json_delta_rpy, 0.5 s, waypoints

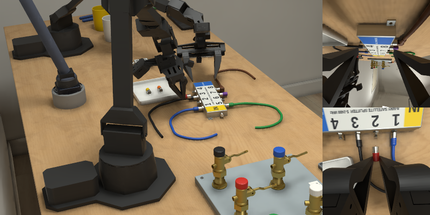R 300 -173 41, 22 -4 -97, -16 -99 0, 10. L 403 -92 46, -21 -75 -63, 96 -27 -1, 66. Camera -152 -1491 731, 25 85 -46, 95 -31 -5

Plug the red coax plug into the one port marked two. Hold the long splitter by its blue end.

{"right": {"position": {"x": 0.1, "y": 0.3, "z": 0.4}, "grip": 0.09}, "left": {"position": {"x": -1.4, "y": -2.1, "z": -6.4}, "rotation": {"roll": 0.6, "pitch": -0.2, "yaw": 1.1}}}
